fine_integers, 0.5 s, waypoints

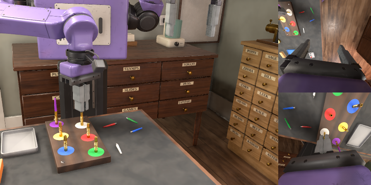R 484 -22 878, 0 0 -100, 61 -80 0, 4. L 551 237 1091, 0 0 -100, 0 100 0, 94. Camera 1166 -35 1179, -91 23 -36, 22 97 5
48374,-2234,87838,-29760,-10057,-9,432,55084,23725,109115,-7,-31412,3,9400

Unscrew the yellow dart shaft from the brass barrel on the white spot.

48294,-2209,88124,-29754,-10064,-10,1632,55006,23742,109130,-7,-31416,-1,9400
